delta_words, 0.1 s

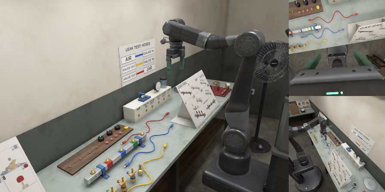R 154 329 1154, 0 100 0, 65 0 76, 110. Base. Camera 742, -2 38 93, 100 5 0

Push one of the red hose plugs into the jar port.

R right 0 B509451514
